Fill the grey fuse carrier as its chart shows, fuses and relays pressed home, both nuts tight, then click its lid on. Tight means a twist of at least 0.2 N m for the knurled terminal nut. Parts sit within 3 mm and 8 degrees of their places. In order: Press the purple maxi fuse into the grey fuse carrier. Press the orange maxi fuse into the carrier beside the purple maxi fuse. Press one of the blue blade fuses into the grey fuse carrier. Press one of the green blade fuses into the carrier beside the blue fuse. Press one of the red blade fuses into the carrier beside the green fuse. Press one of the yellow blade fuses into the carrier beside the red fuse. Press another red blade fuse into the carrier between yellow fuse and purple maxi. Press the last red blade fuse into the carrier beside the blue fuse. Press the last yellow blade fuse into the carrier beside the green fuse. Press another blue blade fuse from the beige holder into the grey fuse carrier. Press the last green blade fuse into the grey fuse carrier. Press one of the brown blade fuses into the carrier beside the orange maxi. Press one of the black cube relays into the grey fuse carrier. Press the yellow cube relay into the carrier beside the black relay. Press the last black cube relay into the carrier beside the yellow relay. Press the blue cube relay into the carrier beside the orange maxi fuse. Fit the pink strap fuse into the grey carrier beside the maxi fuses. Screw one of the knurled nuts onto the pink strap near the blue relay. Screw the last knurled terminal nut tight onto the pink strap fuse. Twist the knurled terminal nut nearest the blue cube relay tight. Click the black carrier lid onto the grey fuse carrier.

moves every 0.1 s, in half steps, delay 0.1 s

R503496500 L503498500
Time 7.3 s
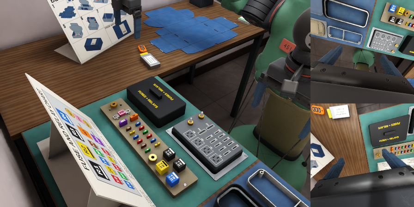C542 R478609464500600500561500420110e503572587 L570603353500600500439500579110e680566294

R518496486 L509498492
R543496463 L519498479
R572496439e480468447 L532498461
R588496424e478458430 L543498450
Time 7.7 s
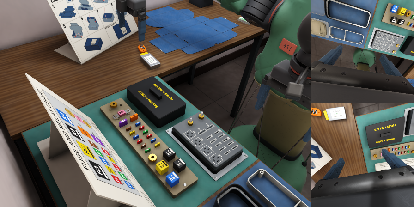C542 R483609459500600500561500420110e501570584 L572603350500600500439500579110e683567293

R597496416500502500500e476454419 L549498442
R597496416e477456412 L549498439
R596500417e479456406 L544498446
R596502417e481456400 L537498455
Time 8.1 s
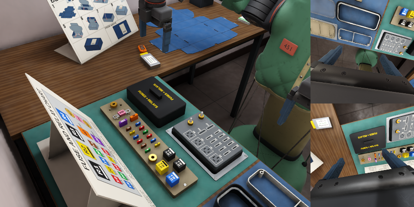C542 R504609441500600500560500420110e498561569 L582603337500600500439500579110e696571292

R587512425500502500500e483464404 L523496473
R579530432e483476404 L513496487
R562542449e485490421
R540540468e487502445
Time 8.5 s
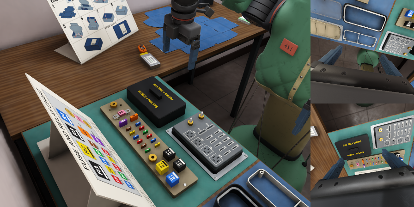C542 R522613425499600501559501419110e494552550 L586604332500600500439500579110e703574292

R522528484e490508467
R508512496e494506485
hold
L502496501
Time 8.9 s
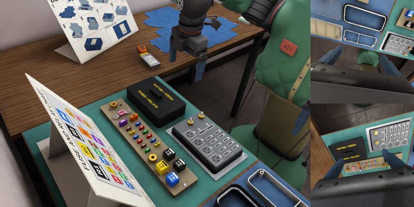C542 R526619421500600501559501419110e493552542 L586603332500600500439500579110e703574292

hold
hold
hold
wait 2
R501496506 L501494506
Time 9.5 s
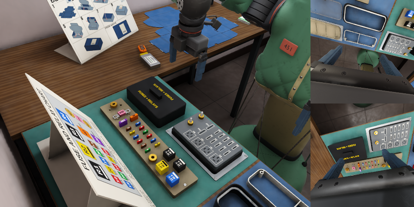C542 R526619421500600500559501419110e493552542 L586603331500600500439500579110e703574292

R501494506
L501494506
hold
hold
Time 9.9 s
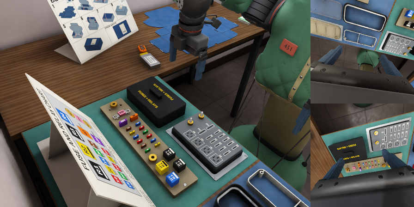C542 R526618422500600500559501419110e493552543 L586603332500600500439500579110e703574292

R475510493498500499460
R447524484498500499460
R421542475500500500460e483532477
R407556470500500500460e482532471
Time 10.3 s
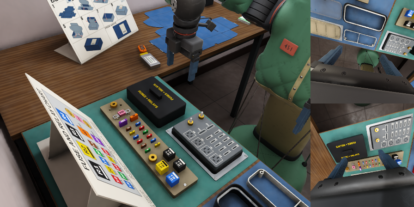C542 R520621420500600500559500419080e492555542 L587603332500600500439500579110e703574292

R401566468499500502460e480540467
R401568468499500502460e478544466
R404568467499500502476e480542457
R406568468e481542455
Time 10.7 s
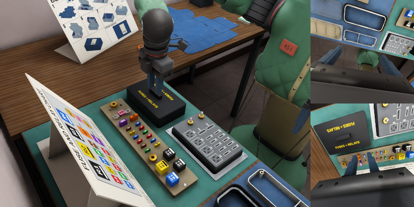C542 R500635412500600500559500419021e488562537 L586603332500600500439500579110e703574292

R415566473e483542457
R425566476e484540458
R445562483
R466552489
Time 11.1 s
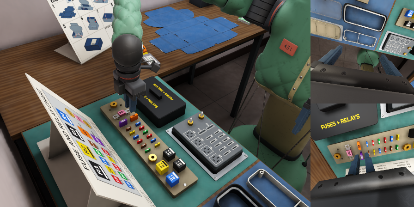C542 R481650406500600500559500419016e485569530 L586603332500600500439500579110e703574292

R485528496
R497508500
R500498503
R500498503500502500500
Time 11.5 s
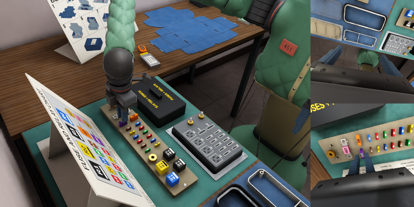C542 R476657404500600500559500419016e484573528 L586603332500600500439500579110e703574292

hold
hold
hold
hold
